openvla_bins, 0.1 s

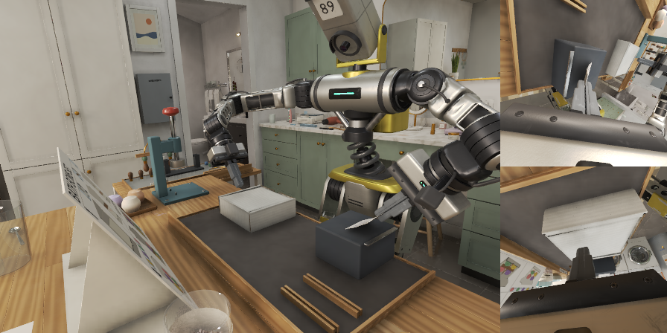R -34 49 867, 37 87 -31, 83 -16 54, 0. L 247 86 533, -36 57 74, -45 -80 39, 0. Base. Camera 363, -6 -97 -25

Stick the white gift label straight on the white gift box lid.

128 128 128 128 128 128 0 126 121 128 128 128 128 0 128 128 128
